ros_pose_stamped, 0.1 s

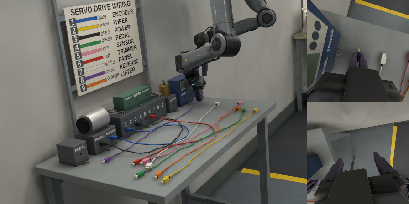R 222 -238 907, 9 -2 -100, -29 -96 -1, 94. L 183 44 858, -11 -41 -91, -97 26 0, 11. Base. Camera -197 2014 1411, 29 -92 -27, -96 -27 -11
right_pose: {position: {x: 0.2216, y: -0.2384, z: 0.9073}, orientation: {x: 0.988, y: -0.149, z: 0.048, w: 0.002}}
right_gripper: {position: 0.0940}
left_pose: {position: {x: 0.1831, y: 0.0444, z: 0.8578}, orientation: {x: 0.593, y: -0.776, z: 0.132, w: 0.171}}
left_gripper: {position: 0.0107}
base: {forward: 0.0000, left: 0.0000, turn_left: 0.000}

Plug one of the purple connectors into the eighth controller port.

right_pose: {position: {x: 0.2212, y: -0.2384, z: 0.9072}, orientation: {x: 0.988, y: -0.149, z: 0.047, w: 0.002}}
left_pose: {position: {x: 0.1809, y: 0.0556, z: 0.8698}, orientation: {x: 0.643, y: -0.735, z: 0.142, w: 0.162}}
left_gripper: {position: 0.0000}
